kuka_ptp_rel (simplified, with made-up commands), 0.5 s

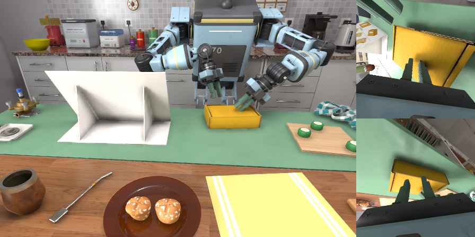R joints 84 33 -72 126 46 -86 42, 445 -52 95, 38 28 -88, -66 75 -5, 30. L joints 99 36 -88 95 98 -45 53, 531 39 74, 8 -68 -73, -6 73 -68, 15. Torso joints 401. Base. Camera 1402 -170 442, -89 -6 -44, -7 100 0

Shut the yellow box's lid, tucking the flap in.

R: PTP_REL {A1 0.71, A2 6.81, A3 -7.73, A4 7.39, A5 -18.34, A6 7.01, A7 -14.34}
L: PTP_REL {A1 8.88, A2 -1.47, A3 -1.12, A4 2.90, A5 -0.53, A6 -7.08, A7 9.10}
L: GRIP(16.2)
